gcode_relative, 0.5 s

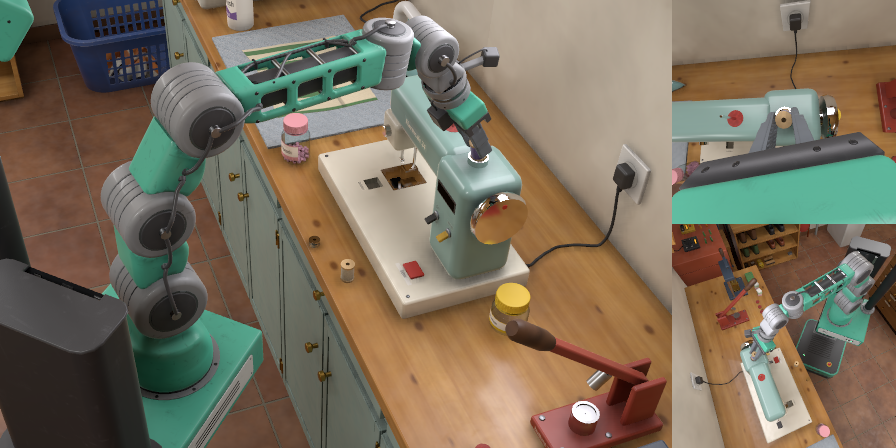R 544 -334 313, 40 -28 -87, -57 -82 0, 25. Camera -733 -633 1302, 68 29 -68, 42 -91 2

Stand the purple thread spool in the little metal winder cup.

G91 G1 X6.2 Y-4.9 Z-5.0 A7.7 B10.9 C0.7 S19.1
